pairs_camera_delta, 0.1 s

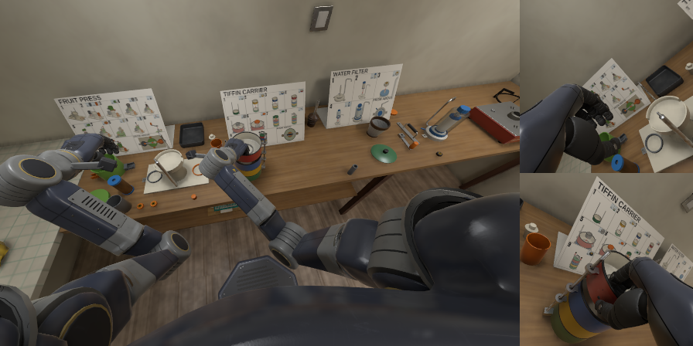R -96 -67 707, 9 32 94, 21 -93 30, 0, tips 19 41 123, 21 55 125, 4 49 123, -12 50 122, -27 52 109. L -440 -46 518, -17 25 95, 18 96 -22, 27, tips 15 -25 124, 21 -68 125, 4 -68 126, -12 -68 122, -27 -71 109. Base. Camera 744, 0 -54 -84

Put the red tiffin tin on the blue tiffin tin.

R: position x=+0 y=+6 z=+9 rotation rx=+0.2 ry=+0.0 rz=+0.0 thumb thumb_x=-10 thumb_y=+27 thumb_z=-15 index index_x=-2 index_y=-21 index_z=-10 middle middle_x=+0 middle_y=-7 middle_z=-4 little little_x=-1 little_y=-2 little_z=-1 | L: position x=+0 y=+0 z=+0 grip=-1 thumb thumb_x=+0 thumb_y=+0 thumb_z=+0 index index_x=+0 index_y=-1 index_z=+1 middle middle_x=+0 middle_y=+0 middle_z=+0
